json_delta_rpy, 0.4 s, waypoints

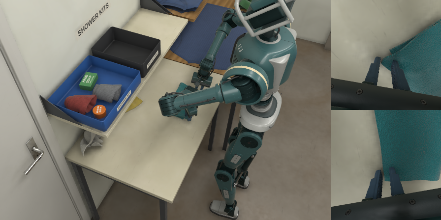R 347 -120 799, 15 4 -99, 97 18 15, 16. L 326 83 796, 5 -7 -100, 71 -70 8, 24. Base. Camera -87 1227 2255, 28 -59 -76, -91 -42 -1

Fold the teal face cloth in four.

{"right": {"position": {"x": 2.8, "y": -0.2, "z": -0.9}, "rotation": {"roll": 0.0, "pitch": 0.1, "yaw": 0.0}, "grip": 0.08}, "left": {"position": {"x": 1.8, "y": -2.0, "z": -2.0}, "rotation": {"roll": 0.4, "pitch": 0.4, "yaw": 0.0}, "grip": 0.15}}
